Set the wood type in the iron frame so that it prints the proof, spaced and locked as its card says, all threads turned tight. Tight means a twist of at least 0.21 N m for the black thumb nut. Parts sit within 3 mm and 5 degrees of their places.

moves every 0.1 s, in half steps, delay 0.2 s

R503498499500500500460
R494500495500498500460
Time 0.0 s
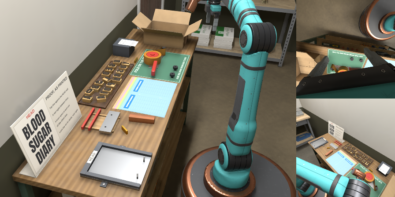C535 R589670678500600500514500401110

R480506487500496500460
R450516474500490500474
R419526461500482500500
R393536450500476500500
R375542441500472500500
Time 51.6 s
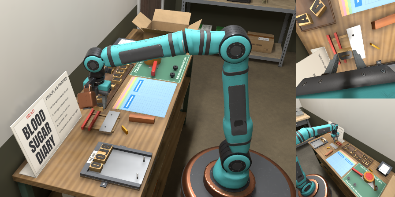C535 R447712537500600501596500473044

R508502340
R509502338
R507502337
R507504337
R506506339
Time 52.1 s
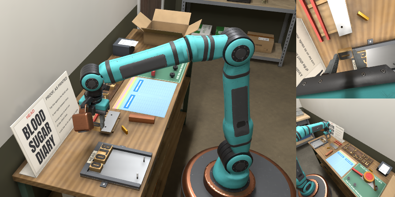C535 R448712503500600501596500473044

R507510342
R507514351
R506522366
R502528395
R502530427
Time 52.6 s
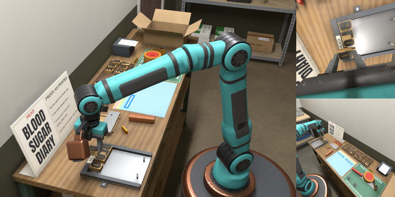C535 R450715468500600501596500473044

R500526460
R502516483
hold
R501502503
hold
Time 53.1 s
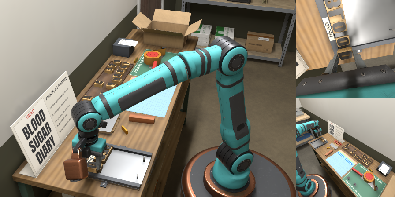C535 R450720458500600500596500473044

hold
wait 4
R502498505
hold
hold
hold
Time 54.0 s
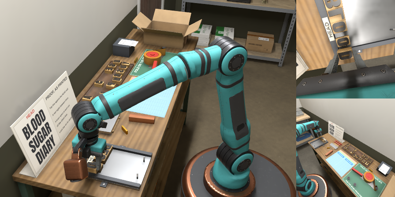C535 R450721458500600500596500473044

hold
R502500501
R501506498
R501516498
R502522501
R503518508
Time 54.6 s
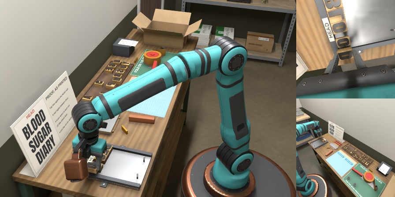C535 R450722458500600500596500473044

R505510516
R506502519
R507500522
R507498522
R507498522
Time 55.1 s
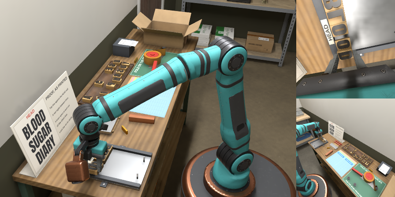C535 R451725460500600500596500473044

hold
R504500509
R503506504
R503512504
R503516504
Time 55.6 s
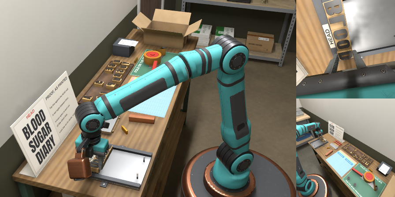C535 R452725462500600500596500474044

R503516504
R503510504
R502506505
R502502505
hold
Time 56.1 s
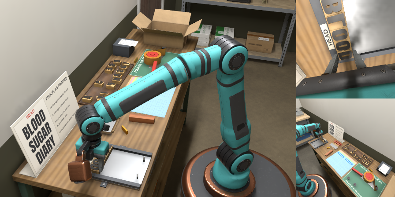C535 R452728462500600500596500474044

hold
hold
R502500505500500500510
R502500505500500500504
hold
hold
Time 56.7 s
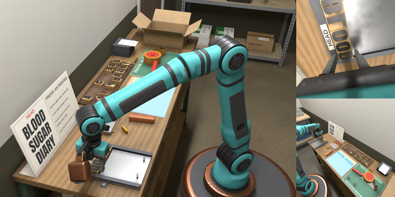C535 R452729463500600500596500473054

R502494501
R502490501
R502480501
R502468501
R500456513
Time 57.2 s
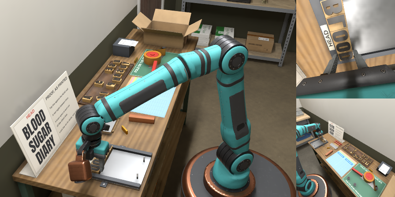C535 R452728463500600500596500474048

R498446539
R492450577500498500473
R486460619
R482476648500496500500
R479486664
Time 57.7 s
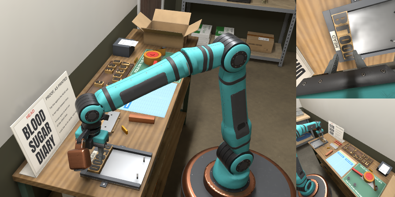C535 R451719470500600500597500474034

R479494667502496501500
R479498667
R481500668503496499500
R480500670
R480506665502496501500
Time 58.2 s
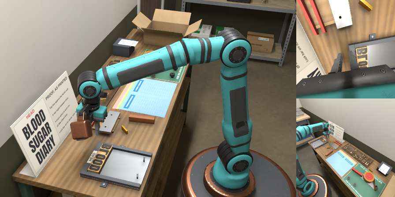C535 R446717504500600499597500476021

R481512655502496501500
R486524628
R489536591
R495540554
R499530524
